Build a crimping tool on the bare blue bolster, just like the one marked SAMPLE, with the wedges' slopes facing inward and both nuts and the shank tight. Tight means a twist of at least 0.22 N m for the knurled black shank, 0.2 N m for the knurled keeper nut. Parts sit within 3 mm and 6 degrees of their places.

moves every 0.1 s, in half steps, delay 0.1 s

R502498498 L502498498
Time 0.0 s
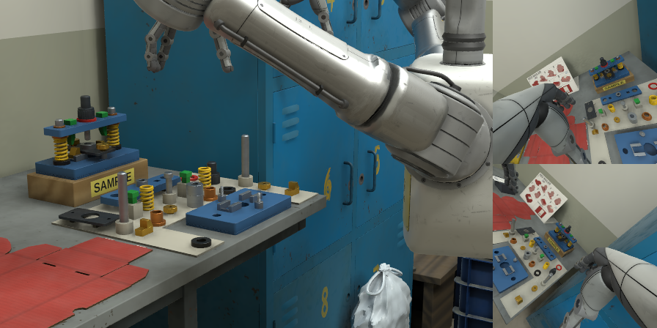C515 R528547665500600500403500523104t509490633i525612635m507613635r489613631e603537717 L477548592500600500597500476104t509510633i525388635m506387635r489387631e481510499

L502500498
R502500498
Re489504507 Le496496501
Re484506510 Le494492499
Re484506510 Le492490500
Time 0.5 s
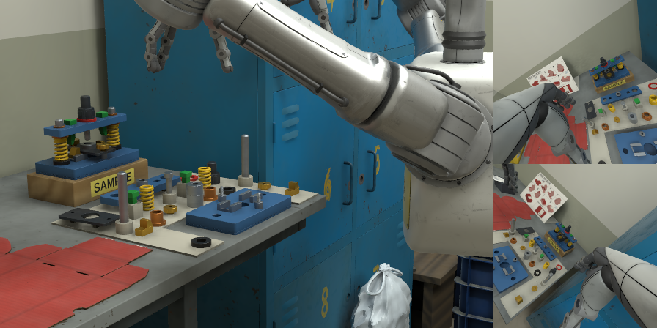C515 R528547666500600500403500523104t509490633i525612635m507613635r489613631e602537718 L477548592500600500597500476104t509510633i525388635m506387635r489387631e480509499

Re486504509 Le492490500
Re484504510 Le490488500
R503500497e484504510 Le490486500
Re484504510 Le488484503
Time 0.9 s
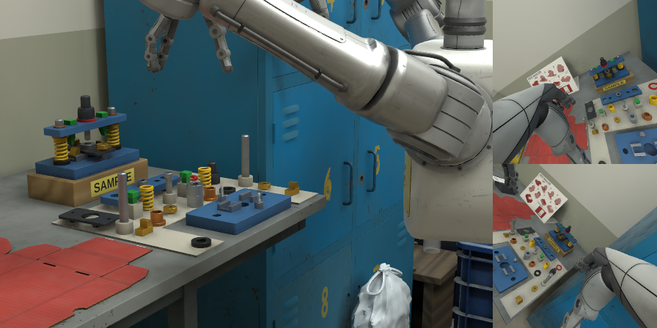C515 R528548665500600500403500523104t509490633i525612635m507613635r489613631e598539721 L477548592500600500597500476104t509510633i525388635m506387635r489387631e479506499

Re484502510 L502500498e488484503
Re485500507 Le488484503
Re489500507 Le488484503
Re491500506 Le488484503
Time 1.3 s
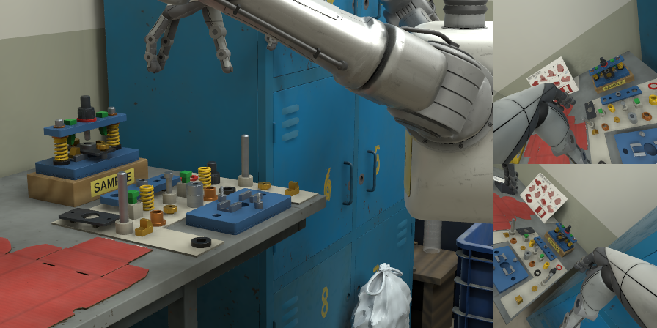C515 R528548665500600500403500523104t509490633i525612635m507613635r489613631e595539722 L477548592500600500597500476104t509510633i525388635m506387635r489387631e477503499

Re493500504 Le488484503
Re495500503 Le488484503
Re495500503 Le487486505
Re496500501 Le487486505
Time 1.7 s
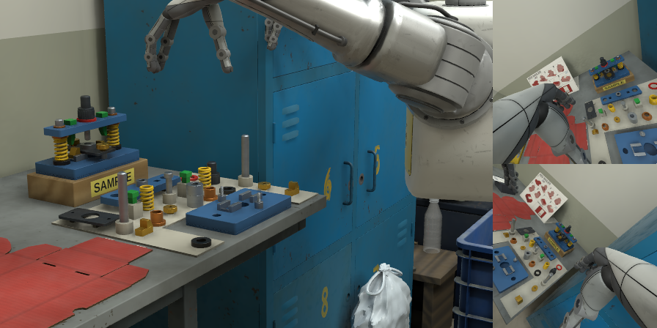C515 R528548665500600500403500523104t509490633i525612635m507613635r489613631e593539723 L477548592500600500597500476104t509510633i525388635m506387635r489387631e474498500

Re498498500 Le489486505
Re500498500 Le489488505
Re502498500 Le489488505
Re503498497 Le489488505
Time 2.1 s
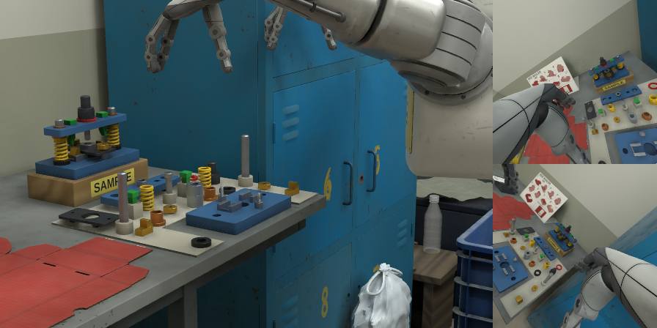C515 R528548665500600500403500523104t509490633i525612635m507613635r489613631e594539723 L477548592500600500597500476104t509510633i525388635m506387635r489387631e472494501

Re503500497 Le489488505
Re505498497 Le489488505
R502496498e505498495 L502498498e491488504
Re505498497 Le493490504
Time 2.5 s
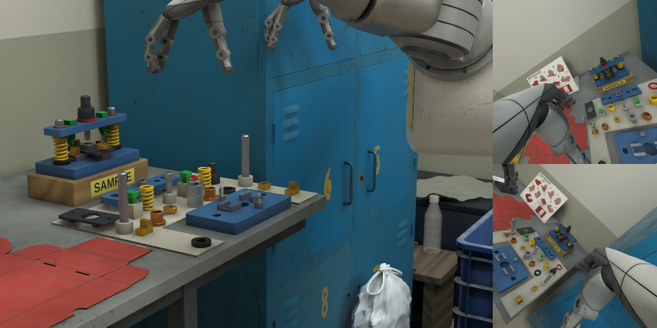C515 R528548665500600500403500523104t509490633i525612635m507613635r489613631e595539723 L477548592500600500597500476104t509510633i525388635m506387635r489387631e470492502

Re503500497 Le495496503
Re502500498 Le496498501
Re502498498 L501496496e498498500
hold
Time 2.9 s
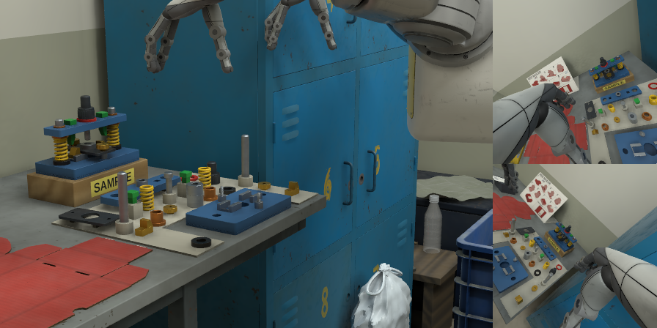C515 R528548666500600500403500523104t509490633i525612635m507613635r489613631e596539722 L477548592500600500597500476104t509510633i525388635m506387635r489387631e469490502

hold
hold
Le508472500
Le521436502
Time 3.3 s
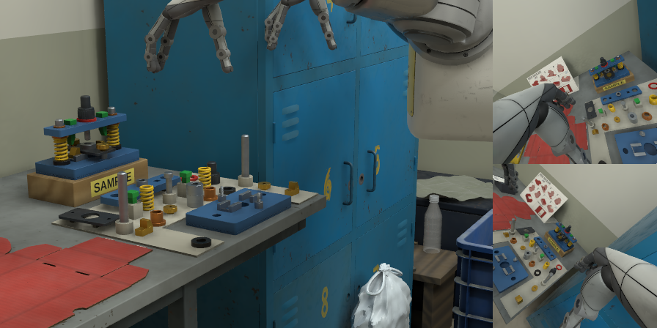C515 R528548665500600500403500523104t509490633i525612635m507613635r489613631e596539722 L477548591500600500597500476104t509510633i525388635m507387635r489387631e469490502

L504496499e532414505
Le541408507
Le545410510
Le549414516
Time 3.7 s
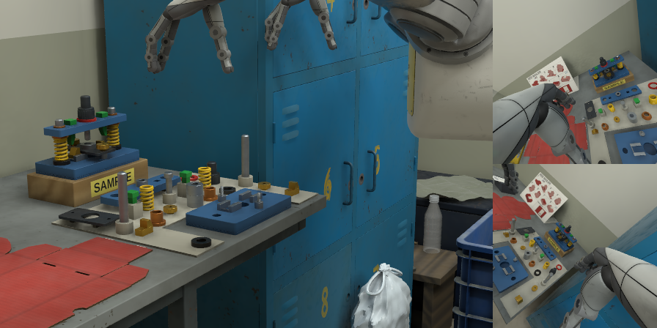C515 R528548666500600500403500523104t509490633i525612635m507613635r489613631e596539722 L477548592500600500597500476104t509510633i525388635m506387635r489387631e475473503

Le552416521
Le555420527
Le558424532
Le562428538
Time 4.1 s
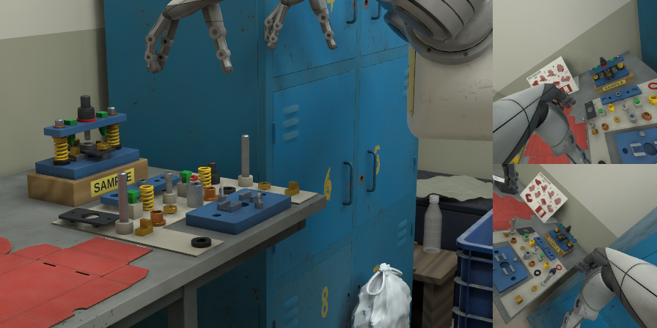C515 R528548665500600500403500523104t509490633i525612635m507613635r489613631e596538722 L477548592500600500597500476104t509510633i525388635m506387635r489387631e487455507

Le560436538
Le539462526
hold
hold
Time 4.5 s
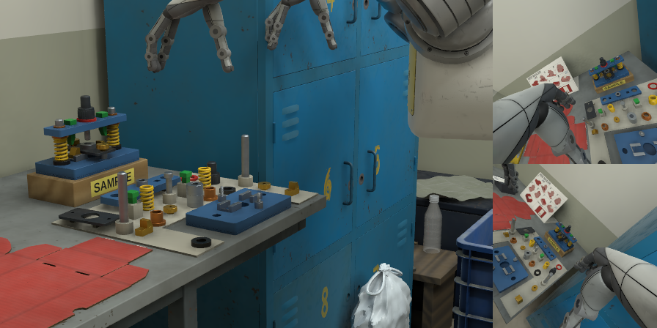C515 R528548666500600500403500523104t509490633i525612635m507613635r489613631e596538722 L477548592500600500597500476104t509510633i525388635m506387635r489387631e498442514

hold
Li499500500m500503500
L503498497i497500500m499521497r499514501
Li494500500m499551481r499542493
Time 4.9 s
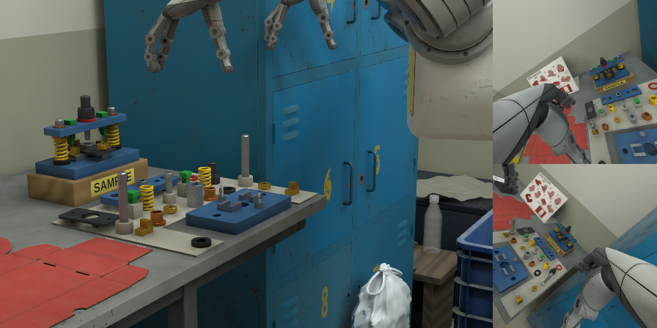C515 R528548665500600500403500523104t509490633i525612635m507613635r489613631e596538722 L477548592500600500597500476104t509510633i524387635m506390635r489387631e498442514

Li493500500m500558455r500564464
Lm501538452r501550446
Lm501513468r502524455
Lm501502488
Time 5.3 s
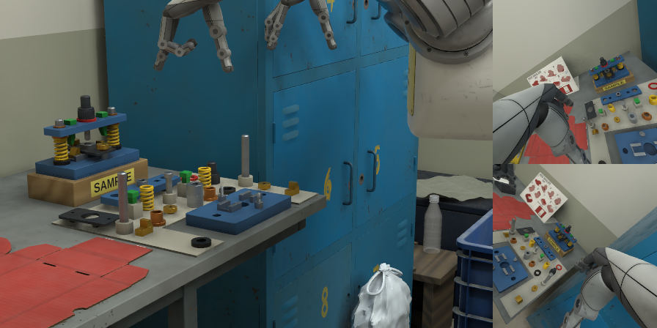C515 R528548665500600500403500523104t509490633i525612635m507613635r489613631e596538722 L477548591500600500597500476074t509510633i517389635m506452587r489456587e498442514

Lm500501496r501501493
Lt500497500i499501500r500499495
R512496508500504500500e518500498 L504498507500498500500t501494501i500504501m500500499
R523494520498508498500e547498498 L507500521502496502500t502492500i500507500
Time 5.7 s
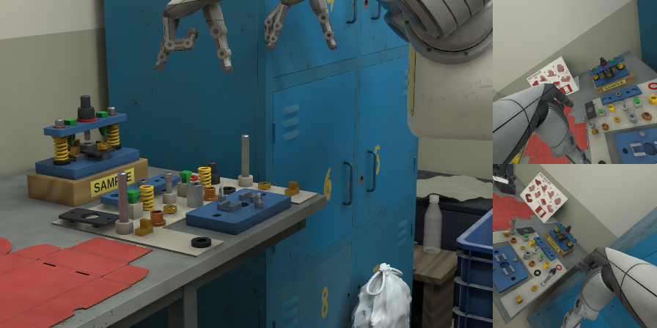C515 R528547666500600500403500523104t509490633i525612635m507613635r489613631e596538722 L477548592500600500597500477069t509508633i516392635m506453580r489457573e498442514

R537492539493514497500e570506491 L512518536502492502500t502491500i500507499
R551490552493518495500e585512485 L513544548502490502500t502490500i500507499
R559490561492522493500e594508481 L513558557502490502500t502490498i500507499
R559488565492522492500e597498476 L513562557502488502500t502489494i500508496
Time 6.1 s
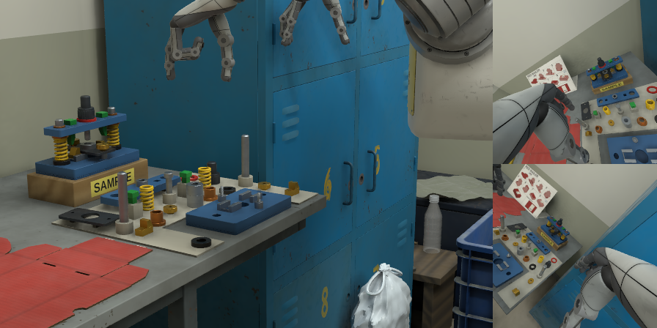C515 R537546675502600495406503534104t509490633i525612635m507613635r489613631e610540720 L479554601499600501598501482053t511496634i516402635m507453580r489457572e497444526

R559488563492522492500e594492473 L514562552504488501500t503490492i500510493
R558488559492522492500e586486471 L516560552504490501500t503490491i500510490
R548490549494518493500e570484474 L516562552504490501500t501496495i500509492
R534490535497514495500e551480480 L514560554504488501500t501498497i500504496
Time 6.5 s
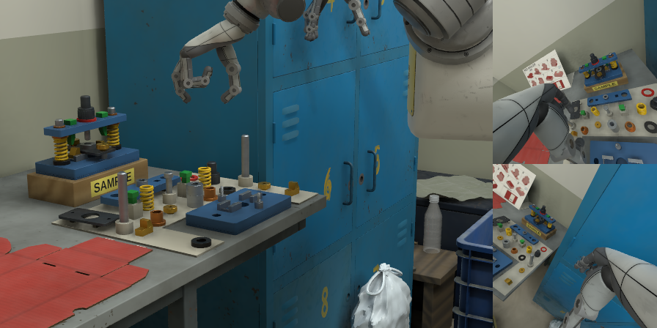C515 R550544690506599486414512550104t509490633i525612635m507613635r489613631e634540712 L482570615499600503600501492030t514481623i517417625m507453580r489457572e493457549

R520494518499508496500e530486489 L512562555504488501500i500503499
R507498505 L512562555502490502500t500499499e486578565
L514560554502490502500t500498500e465604547
L514560554504490501500t500500502i500502500e471604543
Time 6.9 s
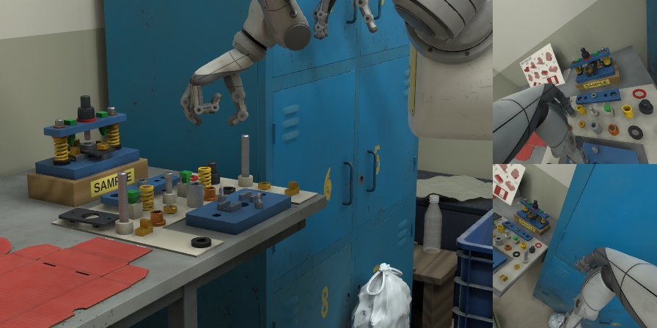C515 R553543692507599486416513552104t509490633i525612635m507613635r489613631e638538711 L485582626498600504600502500029t514481622i517420624m507453580r489457572e492468561

L512562555504490501500t500497501i501505499m500500499r500500498e479604544
L514562554504488501500t500499500i500499500m500500501r500500499e492600547
L516560554504488501500m500500501
L516562552505490503500t500499499r500500501e514582546
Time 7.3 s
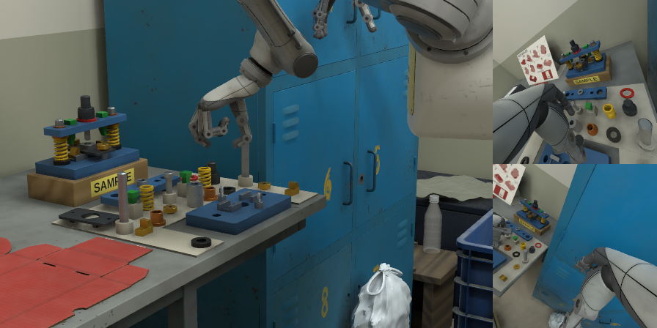C515 R553543692507599486416513552104t509490633i525612635m507613635r489613631e638537711 L487596638498600506600501509026t515480623i517421623m507453580r489457570e487490570

L512562544505492503500e507594533
L508562535504494501500e498610517
L505560523504496501500e495604507
L503556512e498592500
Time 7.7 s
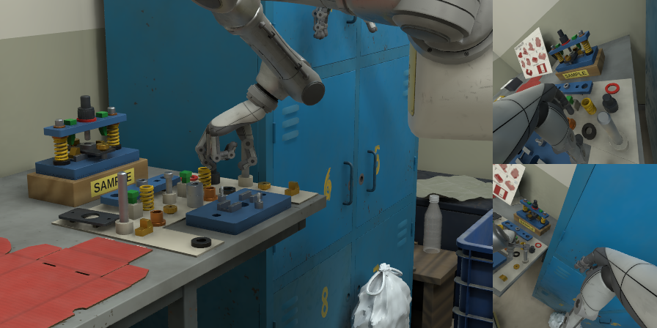C515 R553543692507599486416513552104t509490633i525612635m507613635r489613631e637538711 L490609648497600507599502515027t515479622i517419624m507453581r489457571e489510577

R503498497 L503538503502498502500m500500499e502560502
Le502524502
hold
hold
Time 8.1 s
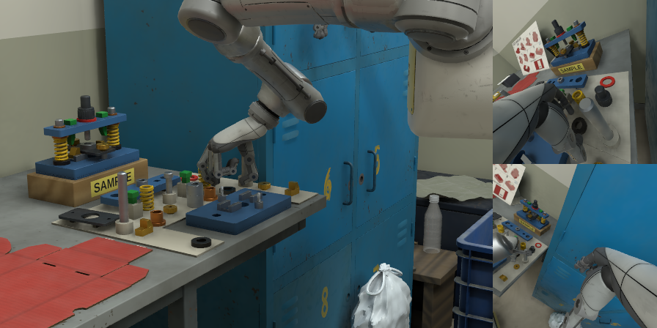C515 R553543692507599486416513552104t509490633i525612635m507613635r489613631e638537711 L490616649497600508599502516026t515479622i517419624m507453580r489457571e489523577

hold
L500498498
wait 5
R503496495 L501496496
hold
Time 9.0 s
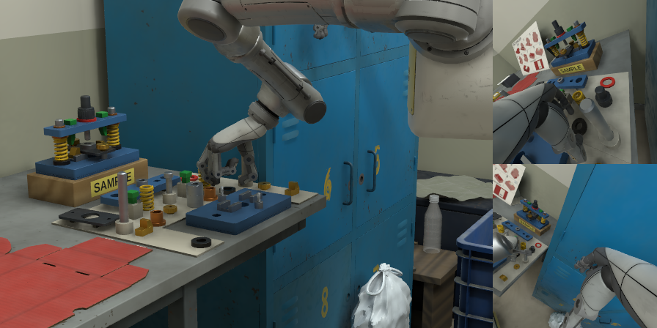C515 R553543692507599486416513552104t509490633i525612635m507613635r489613631e638537711 L490616649497600508599502516026t515479622i517419624m507453580r489457571e488522577

hold
hold
L502508498e499520496
L500518498e499534494
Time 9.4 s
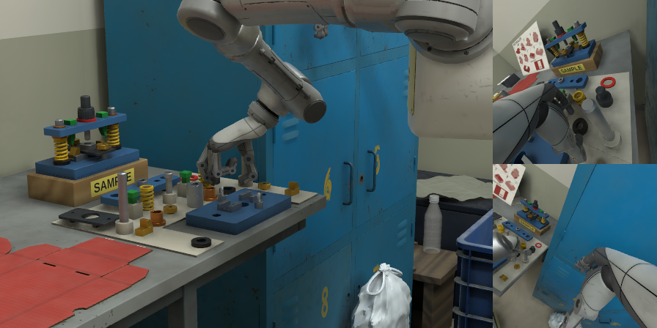C515 R553543692507599486416513552104t509490633i525612635m507613635r489613631e638537711 L490616649496600508599502516026t515479622i517419624m507453580r489457571e488522577

L500522498e502538498
L502518498500502500500e502532498
L503510497e502520498
L502504498500500500500
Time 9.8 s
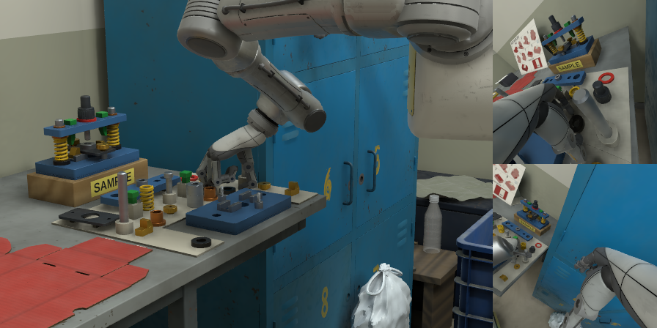C515 R553543692507599486416513552104t509490633i525612635m507613635r489613631e637537711 L490620649497600508599502515026t515478622i517419623m507453580r489457571e488529575

Li500501500
Lt500499500i500502500
Lt501496500i501505500
hold
L502502498t501496501i501505501
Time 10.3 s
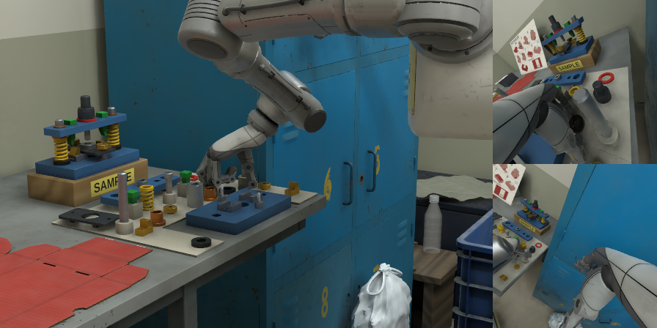C515 R553543692507599486416513552104t509490633i525612635m507613635r489613631e638537711 L490620649497600508599502515025t515478622i517421623m507453580r489457571e488530575

Lt500496501i500504501
Lt501496501i500504501
Lt501496500i500505500
Lt501495500i501505500
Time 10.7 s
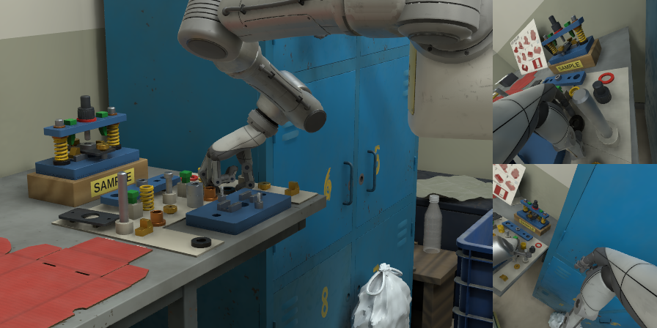C515 R553543692507599486416513552104t509490633i525612635m507613635r489613631e638537711 L490620649497600508599502515017t516472622i518426624m507453580r489457571e488530575

Lt500498499i500502499
Lt500495499i500505498m500500498r500500498
Lt500492498i501508497m500500496r500500497
Lt500492498r500500497
Lt500492499i501508498m500500497r500500497
L502496498t500492499m500500497r500500497e500508498
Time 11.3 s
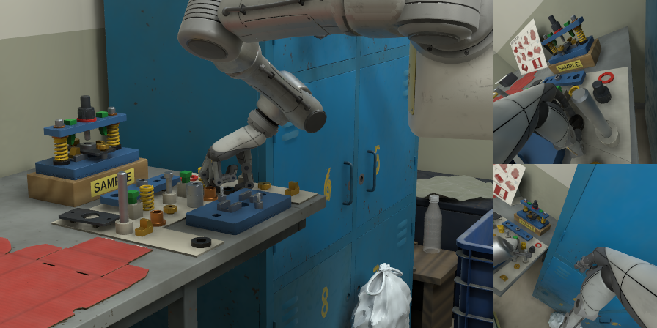C515 R553543692507599486416513552104t509490633i525612635m507613635r489613631e638537711 L490620649497600508599502515014t516471622i518428623m507453576r489456568e488530575

L502490498t500492499i501508498m500500497r500500497e496512493
L502482498t500492498m500500497r500499497e497510495
R501496496 L502478498t500492497m500500497r500499497e497508495
Lt500492497m500500497r500499497
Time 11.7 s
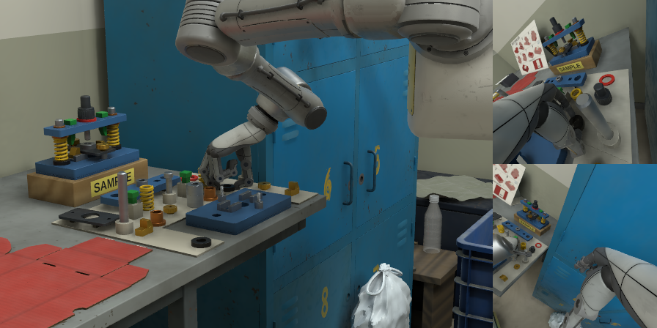C515 R553543692507599486416513552104t509490633i525612635m507613635r489613631e637537711 L490617649497600508599502515014t516470622i518428623m507453572r489456564e486531574

L502494498t500492498m500500497r500499497
hold
Lt500492498m500499498r500499499
L503496495t500492498r500499499
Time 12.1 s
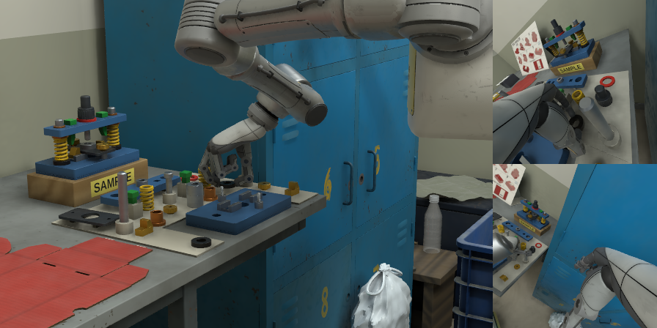C515 R553543692507599486416513552104t509490633i525612635m507613635r489613631e637537711 L490617649497600508599502515014t516470622i518428623m507453569r489455561e486532573

L508478490500502500500t500492498m500499499e494506491
L516460480500504500500t500492498e485508481
L534466458500506500500t500492498
L550478440500510500500t500492498
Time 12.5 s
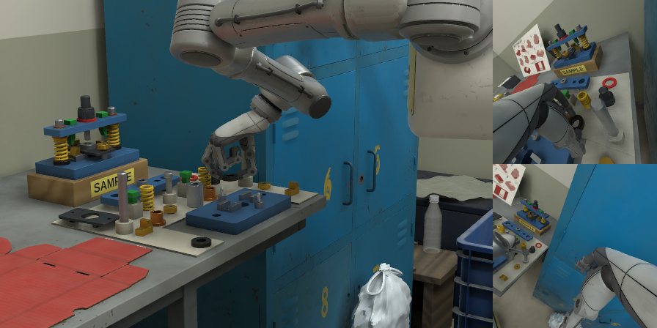C515 R553543692507599486416513552104t509490633i525612635m507613635r489613631e637537711 L494611645497600508599502512014t516470622i518428623m507452568r489454560e483532569

L559486432500512500500t500492498
L557494432500512500500t500492498
L546506447498510498500t500492498
L533516464498508498500t500492498e499506496
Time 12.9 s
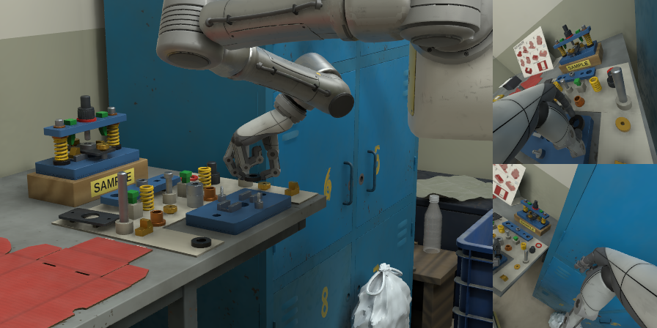C515 R553543692507599486416513552104t509490633i525612635m507613635r489613631e637537711 L504610633497600509600502505015t516470622i518428623m507452568r489454560e480532564

L518512480t500492498
Lt500492498
Lt500492498
Lt500492498
Lt500492498
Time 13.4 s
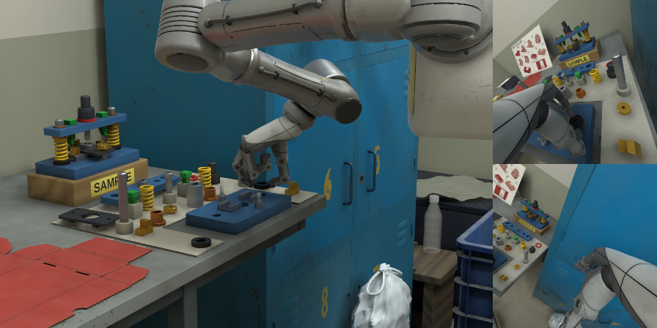C515 R553543692507599486416513552104t509490633i525612635m507613635r489613631e637537711 L507612629498600508600502502015t516470622i518428623m507452568r489454560e479533563

Lt500492498
Lt500492498
Lt500492498
Lt500492498
Lt500492498
Lt500492498
L502506498t500492498
L502512498t500492498
L502516500t500492498
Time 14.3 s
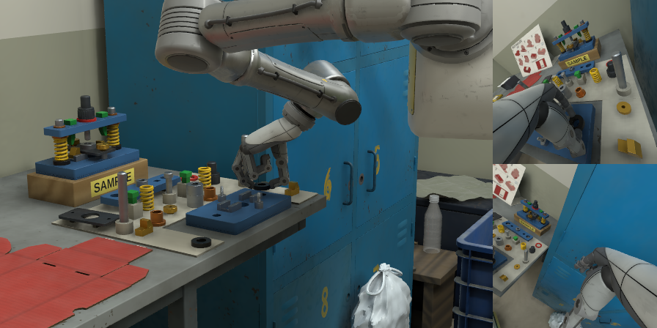C515 R553543692507599486416513552104t509490633i525612635m507613635r489613631e637537711 L507613629498600508600502502015t516470622i518428623m507452568r489454560e479533563

L502514500t500492498
L502508498t500492498
Lt500492498
Lt500492498
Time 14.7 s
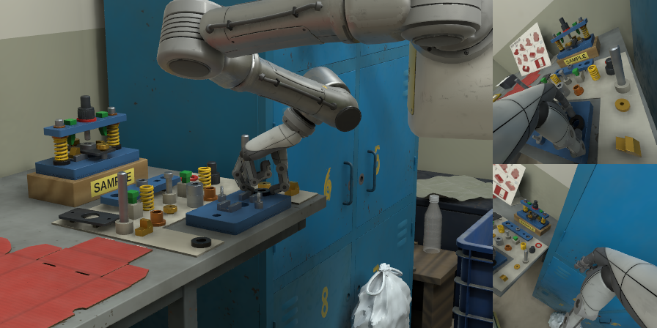C515 R553543692507599486416513552104t509490633i525612635m507613635r489613631e637537711 L507615630498600508600502502015t516470622i518428623m507452568r489454560e480535563

Lt500492498
Lt500494499i501507498
L502500498t500498499i500502499
Lt500501500i500499500
L502500498
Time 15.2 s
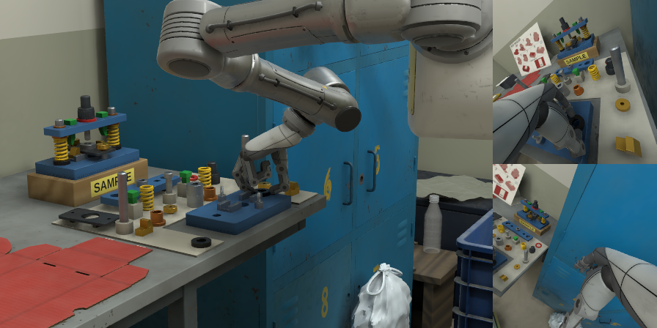C515 R553543692507599486416513552104t509490633i525612635m507613635r489613631e637537711 L507616629498600508600502502016t516471622i518427623m507452568r489454560e480535563

Li500499500
L502500498t500501500i500499500
L502496498t499503500i499497500
L501476496t499507500i499493500m500501504r500501503
L498452490500502500500m500501506r500502506
L487438468500512500500t500503500i500498500m500500506r500503507e475450469
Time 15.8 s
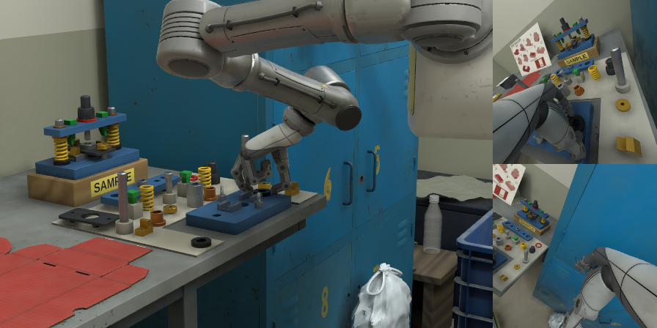C515 R553543692507599486416513552104t509490633i525612635m507613635r489613631e637537711 L507614629498600509600502502021t515475622i517423623m507452569r489454561e479534563

L475436442500522500500t500501500i500499500m500500507r500501506e459436437
L460462413500532500500m500500506r500500505e452444404
L452496394498540500500e451460374
L448516385498544500500m500500502r500500502e457470352
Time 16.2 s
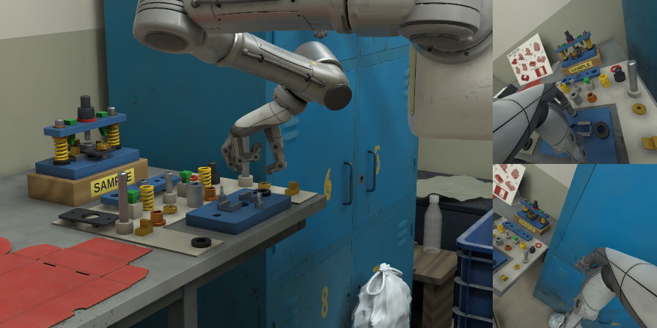C515 R553543692507599486416513552104t509490633i525612635m507613635r489613631e638537711 L500603615499600509599502483026t515478622i517419623m507453578r489456570e468521542

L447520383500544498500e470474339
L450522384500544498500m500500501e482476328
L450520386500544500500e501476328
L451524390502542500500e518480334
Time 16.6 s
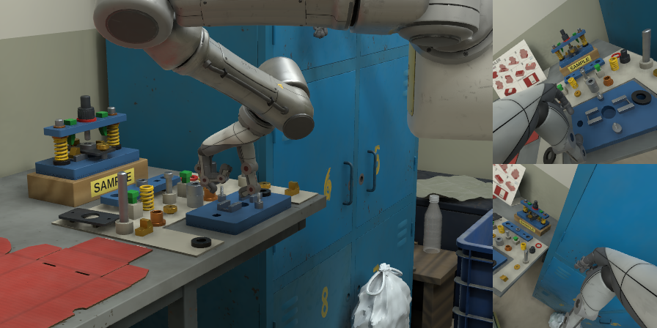C515 R553543692507599486416513552104t509490633i525612635m507613635r489613631e638538711 L489607591502600507587502451026t515478622i517419623m507453580r489456571e464516506

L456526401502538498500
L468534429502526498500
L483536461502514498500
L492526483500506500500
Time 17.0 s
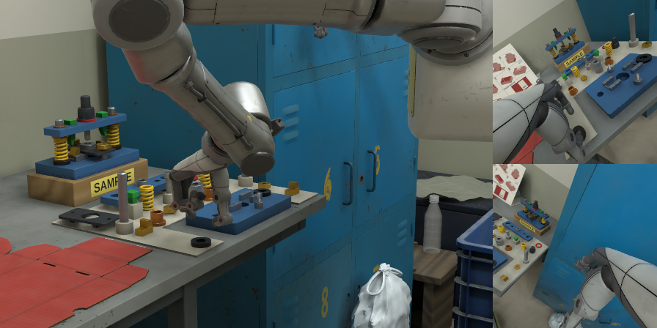C515 R553543692507599486416513552104t509490633i525612635m507613635r489613631e638538711 L481614573504600508573502432026t515478622i517419623m507453580r489456571e469516483

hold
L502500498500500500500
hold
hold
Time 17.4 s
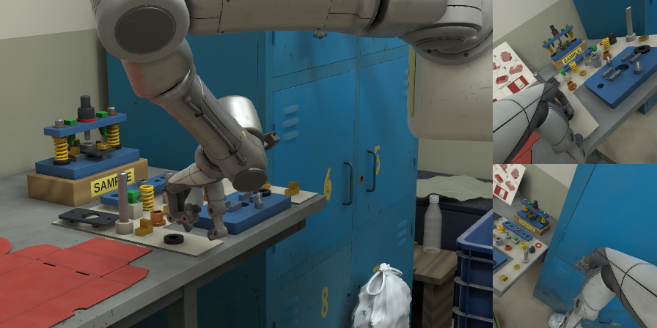C515 R553543692507599486416513552104t509490633i525612635m507613635r489613631e638538711 L480616572505600507572502431026t515478622i517419623m507453580r489456571e469517482

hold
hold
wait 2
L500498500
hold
